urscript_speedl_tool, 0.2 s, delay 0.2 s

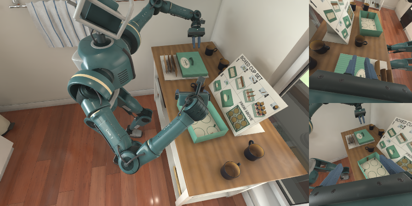R 166 525 481, 14 51 85, 99 -9 -11, 110. L 299 616 1004, 5 66 -75, -100 0 -7, 24. Base. Camera 1616, 0 78 62, 100 0 0

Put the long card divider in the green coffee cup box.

speedl(in_tool([0.000, 0.000, 0.000, 0.00, 0.00, 0.00]), a=5) # right
rq_move(0) # right
speedl(in_tool([0.000, 0.000, 0.000, 0.00, 0.00, 0.00]), a=5) # left
rq_move(199) # left
set_base([0.021, 0.098, 0.01])
